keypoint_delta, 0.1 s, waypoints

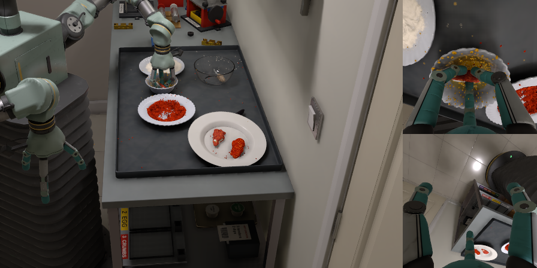R -348 879 1017, 0 100 0, -6 0 100, 142, tips 0 -82 147, 71 41 147, -71 41 147. L -117 1077 1807, 0 100 0, 95 0 -30, 15, tips 0 11 147, 14 -7 147, -17 -11 148. Base. Camera 1108, 2 59 81, 100 -3 0

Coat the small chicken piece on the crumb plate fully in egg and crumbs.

R500500499500500501499500501t500499500 L495498495485500504514500495t500497498i496501498m506505497 B500500500
